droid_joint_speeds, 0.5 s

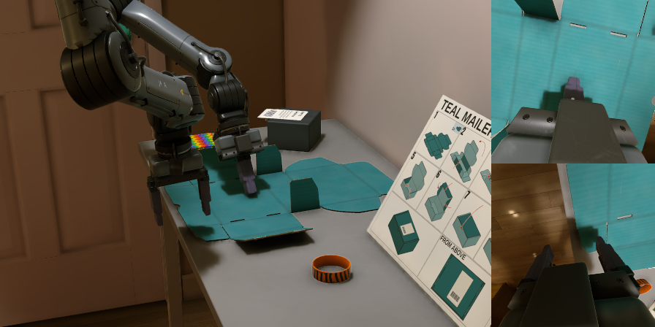R joints 3 35 -58 98 -38 -62 8, 233 -143 52, 6 0 -100, 100 1 6, 84. L joints 23 11 -56 54 -38 -25 -4, 415 -2 20, 9 -44 -89, -100 -4 -8, 0. Torso joints 729. Base. Camera -63 -1580 706, 27 90 -36, 95 -30 -4

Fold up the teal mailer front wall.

[0.28, -0.36, -0.50, -0.35, 0.63, -0.05, -0.21, 0.47, 0.00, 0.00, 0.00, 0.00, 0.00, 0.00, 0.00, 1.00, 0.000, 0.000, 0.000, 0.000]
